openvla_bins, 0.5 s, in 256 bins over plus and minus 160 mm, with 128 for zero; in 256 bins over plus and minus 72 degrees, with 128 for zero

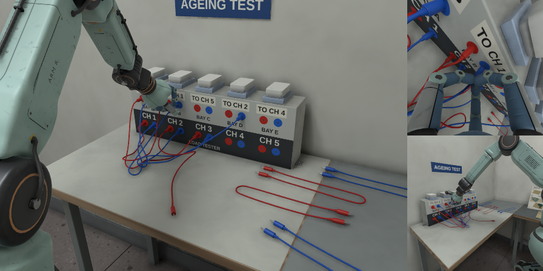R -100 -90 1118, 42 36 83, 90 -25 -35, 0, tips 0 -9 133, 5 3 131, -8 6 134. Base. Camera 546, -3 -90 -43

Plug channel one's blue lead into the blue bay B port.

128 128 129 128 128 128 0 128 129 128 127 128 128 128 128 127 128 128 128
